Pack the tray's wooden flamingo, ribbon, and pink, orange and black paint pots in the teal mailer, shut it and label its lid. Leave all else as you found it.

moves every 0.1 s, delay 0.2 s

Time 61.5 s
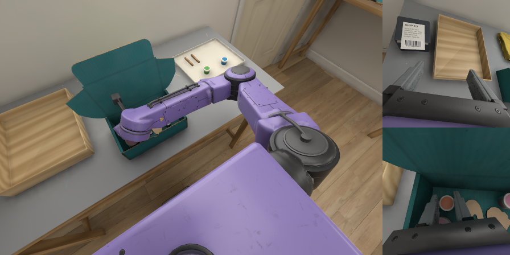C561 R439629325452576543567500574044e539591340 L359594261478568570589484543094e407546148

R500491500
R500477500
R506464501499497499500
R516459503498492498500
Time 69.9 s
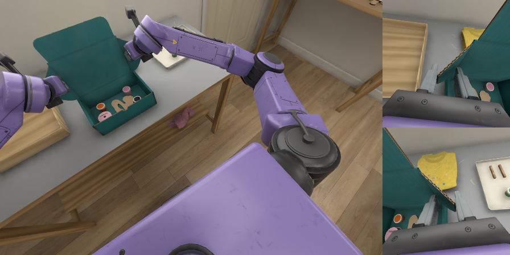C561 R445597384448564556573500568035e554581343 L391597340456564563582499557035e379575232

R496500483500505500490 L518500500500495500490
R492499483500503499490 L518499504500496500490
R490500485500503499500 L516500506
L512499506
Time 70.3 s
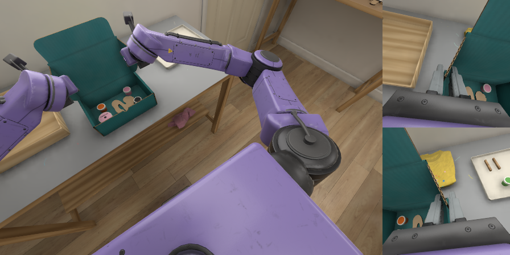C561 R444597378452564560578500562013e552580344 L397597339451564559577500564013e381574236

R495500494
hold
R499499499500500500497 L501499500500500500497
R500499499
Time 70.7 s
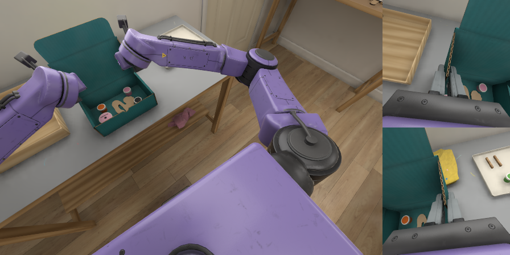C561 R442597375454565561580500560012e549580344 L400597341450564558576500565013e382573239

L500500500
hold
hold
hold
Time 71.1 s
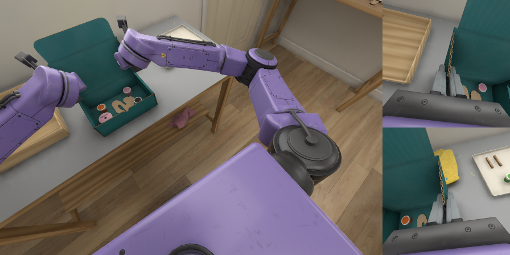C561 R442597375454565561580500560009e549580344 L400597341450564558576500566009e382573239

R500500499500500500503 L500500500500500500503
R500500499500500500503 L500500500500500500503
R500500500500500500494 L500500500500500500494
hold
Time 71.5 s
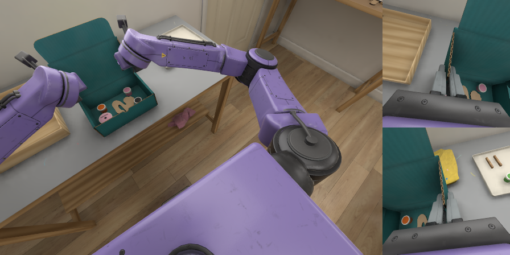C561 R442597375454565561580500560013e549580344 L400597341450564558576500566013e382573239

hold
hold
R502503496506500505500 L504503496505500505500
R506506492512500510500 L507506493511500510500
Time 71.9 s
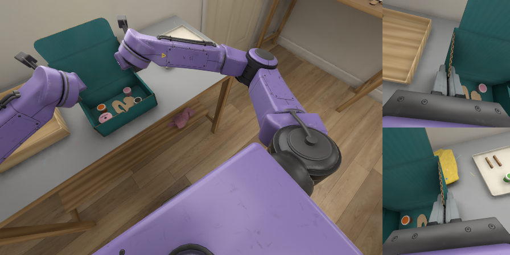C561 R442597375454565561580500560007e549580344 L400597341450564558575500566007e382573239

R509509488517500513500e524524494 L509509489516500514500
R509510487518500515500e525524493 L510511488518500514500
R508512487518499515500e523525491 L509512489519500515500
R507513488518499515500 L509513490519500515500
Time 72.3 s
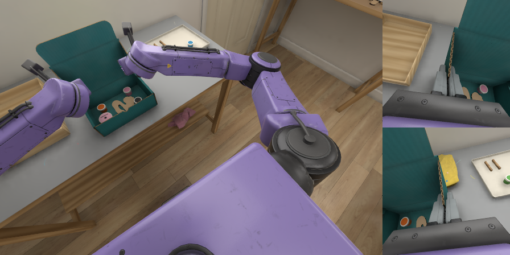C561 R444599373449551569580500560007e555585343 L402599339443551564575500566007e381575237

R507515489518499515500 L508515490519500515500
R507515490518500515500 L508516491518501515500e502516499
R506516491519500515500 L507517492518501514500e504519501
R505517491519500515500 L507517492518501515500
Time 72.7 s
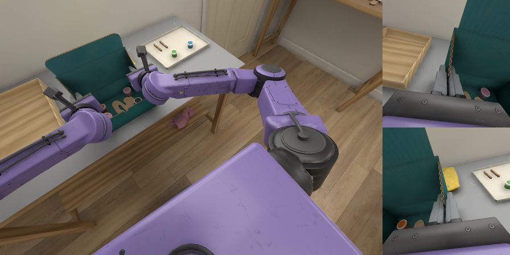C561 R447603369442527577580501560007e562593340 L405603335437526573575498566007e381579236

R505517492519499515500 L506518493519500515500
R504517492518499514500 L506517494518500514500
R503513494513499510500 L505513496513500510500
hold
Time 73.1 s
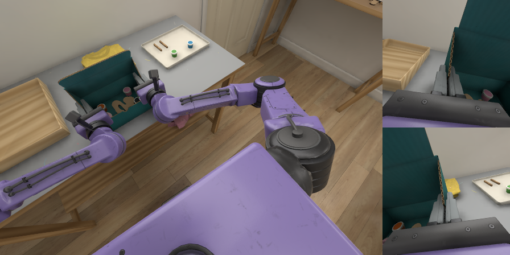C561 R449608367440500580580502560007e565600336 L407608333435500576576498565007e383585237

hold
hold
L501500499
hold
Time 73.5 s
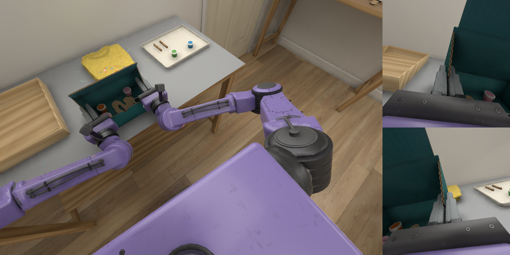C561 R449610366440489579579502561007e564603334 L407610332435489575576497565007e384587238

R500500499500500500509
hold
hold
hold
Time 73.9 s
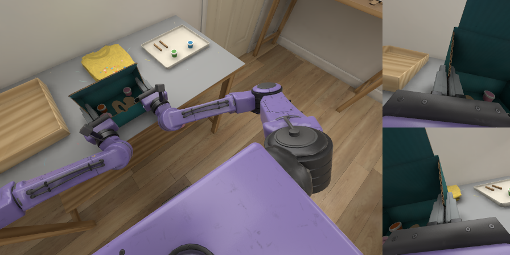C561 R449610365440489579579502561016e564603334 L408610332435489575576497565007e384587238

R505501493
R515502481
R524501472497501501500
R529496472492502503500e521501493
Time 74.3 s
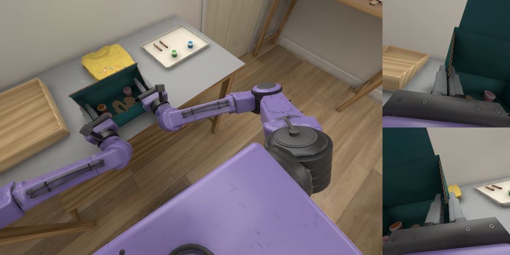C561 R450610364440489579579502561016e566603334 L408610332435489575576497565007e384587238

R528486482487505506500
R525475495482507508500
R522467506480508509500
R519463512479508510500
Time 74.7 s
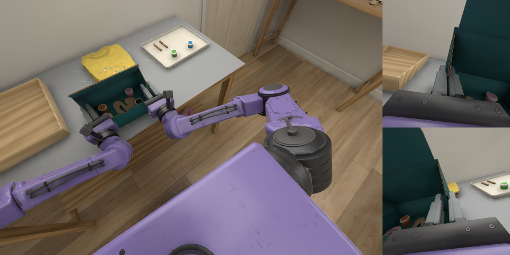C561 R459608357442494582581510558016e572602333 L408610332435489575576497565007e384587238

R517463516479508510500
R514465519478508510500
R510468520478509509500
R506472521478509508500e492488508
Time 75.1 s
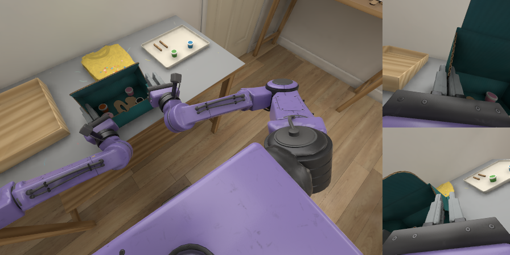C561 R465597360450508586583532546016e574595335 L408610332435489576576497565007e384587238

R502476521478509508510
R498480521478508508500
R494483519478508508507
R489484517478508507500
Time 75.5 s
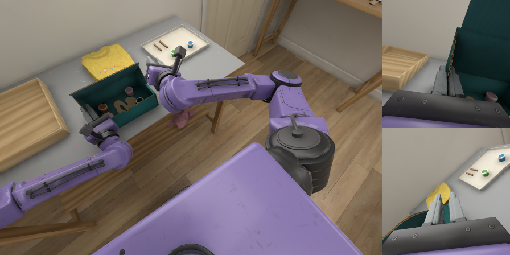C561 R467587368457527586582551524026e570592338 L408610332435489576576497565007e384587238

R484485514477508507507
R478485509477508507500
R472486502477508507510
R465485494478508507500 L500501500500500500500
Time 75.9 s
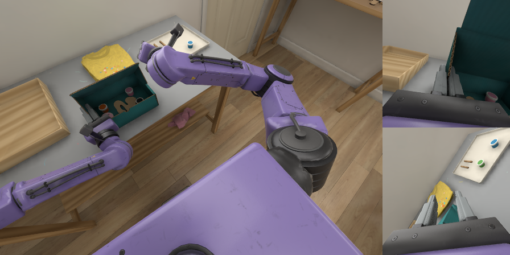C561 R463582373462546580579562502040e560589341 L408610332435489576576497565007e384587238

R459484486478508507500
R455483478478508507500
R452484471478508507500
R452485465478508507500 L499500500
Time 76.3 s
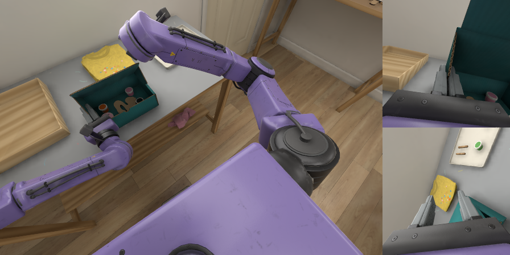C561 R452578371464560572573565482050e543583343 L408610331435489576576497565007e384587238

R452486461478509506500
R454487459478509505500
R458489457477510504500
R462492457477510503500
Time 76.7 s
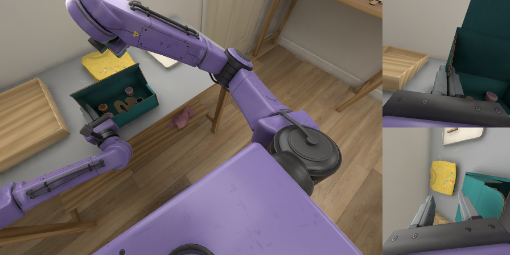C561 R437573360466574558566563458050e524575340 L408610331436489576576497565007e384587238

R472499459480510502500
R486509464484508501500e482493490
R499519470489506500500e499502499
R509526476e509510505
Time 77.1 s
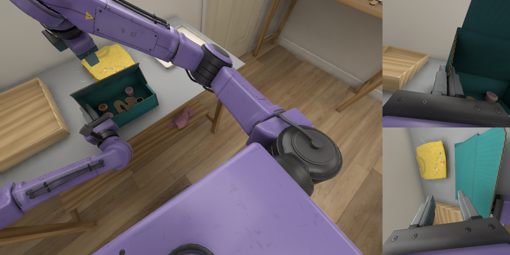C561 R425571346469585542558552437050e511569334 L408610332436489576576497565007e384587238

R513530480e511517506
R512533484e513521506
R508536490e510526503
R503539497 L500499501
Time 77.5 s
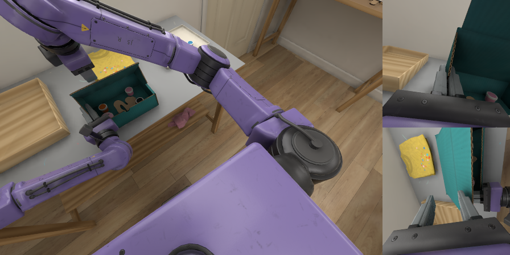C561 R427580337470588537555547431050e514573335 L408611331435489576576497565007e384587238

R496540506
R490537514
R488529516
R491518512
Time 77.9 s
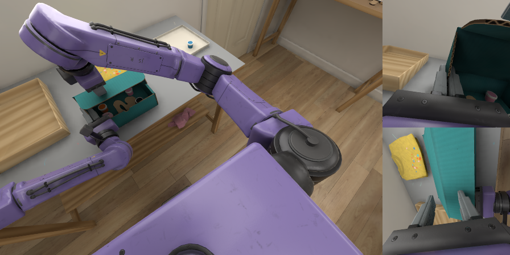C561 R428590336471589536555546431050e515582335 L407611332435489576576497565007e384587238

hold
hold
hold
hold
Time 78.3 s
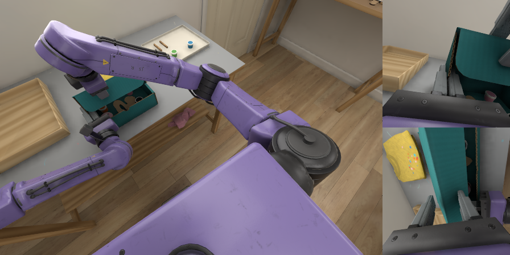C561 R425595339471589536555546431050e515584334 L408611332435489576576497565007e384587238

L501500499500500500509
hold
hold
hold
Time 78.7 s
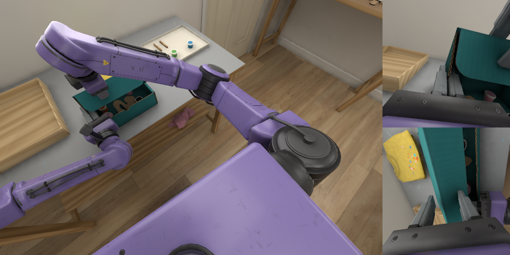C561 R425596340471589536555546431050e515585334 L408610332435489576576497565016e384587238

L501501499
L509502489
L518504478
L523504470497502498500
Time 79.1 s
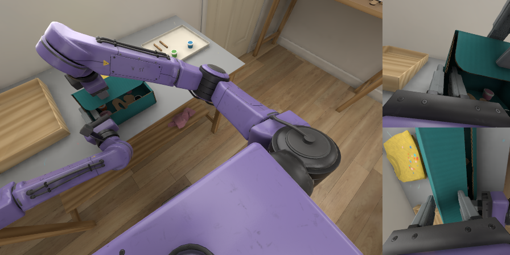C561 R425596340471588537555547431050e515585334 L408610331435489576576497565016e384587238

L520503468493505496500
L507500474489508493500
L495496482485510492500
L485493490483510492500
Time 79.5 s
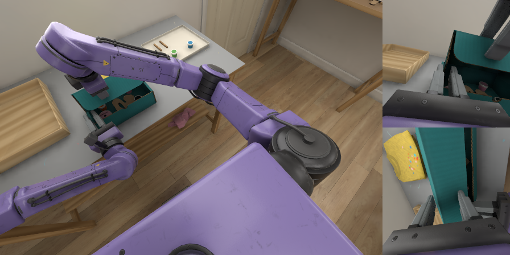C561 R425596340471588537555547431050e515585334 L415611322438494578578498562016e382587234

L482491495482511492500
L481491501482512492500
L481490505482514492500
L481490509483515492500
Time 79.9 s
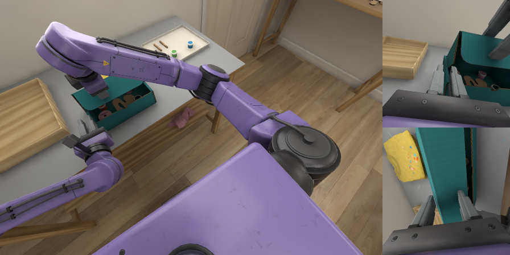C561 R425596340471588537555547431050e515585334 L410609319449517584586502551016e376578220

L483491512483515492500
L485492513484515491500
L489495513484515491500
L497503514488512492500
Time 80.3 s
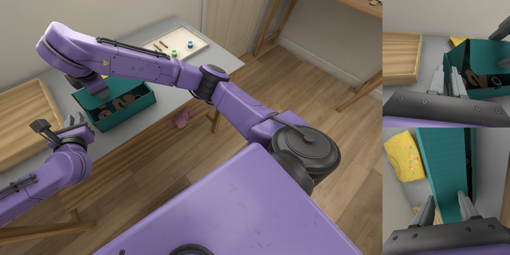C561 R425596340471588537555547431050e515585334 L404606322463535586592503538016e374571208

L504513515491509495493
L511522515495505497500
L511526512497502499492
L509524508
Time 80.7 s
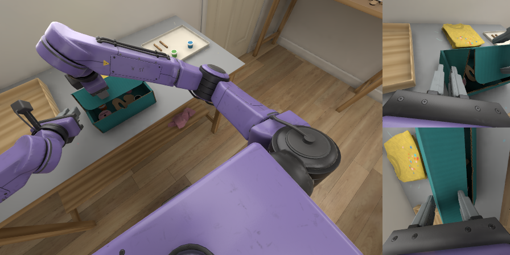C561 R425596340471588537555547431050e515585334 L403607326478548585597500525008e373569209

L504519503
L502511501
hold
hold
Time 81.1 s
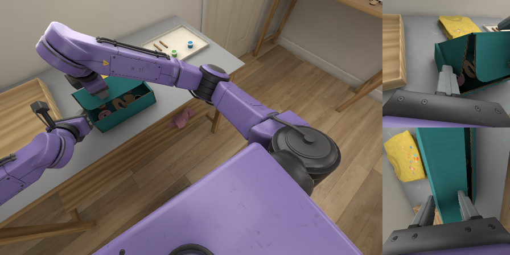C561 R425596340471588537555547431050e515585334 L406614329479550584597500525000e374571213

hold
R499508505501500501500
R499514507502501502495
R500521507503501502500
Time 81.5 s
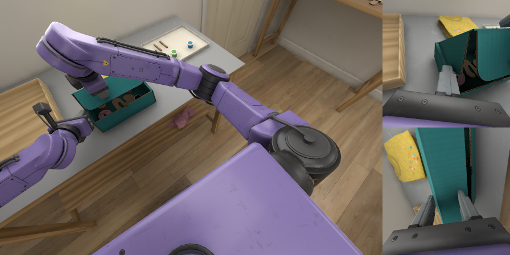C561 R425596340471588537555547431050e515585334 L406615329478549584597500525000e374571213

R501524505
R502526502501500501500
R502526501
R503526498500500500497
